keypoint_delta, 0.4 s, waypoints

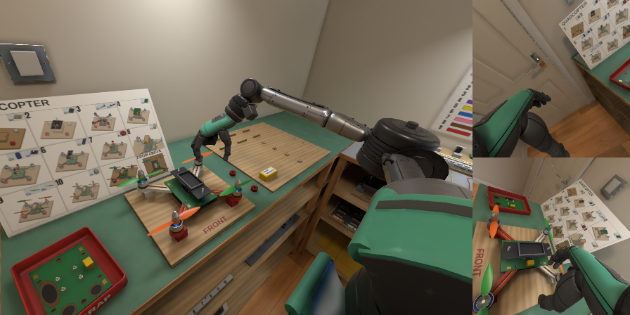R -40 314 501, 3 100 -2, -100 3 -7, 60, tips 15 9 124, 24 84 126, 7 84 126, -10 40 66, -21 39 60. L -464 217 -38, -1 100 1, 71 1 -71, 96, tips 15 12 123, 21 -106 124, 4 -106 125, -13 -107 122, -28 -104 102. Base. Head -46 26. Camera 1303, 5 52 85, 99 -10 0

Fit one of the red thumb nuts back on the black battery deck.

R542506550490502460503500537t500500500i500500500m500500500r500500499l500500500 B500500500 E501500
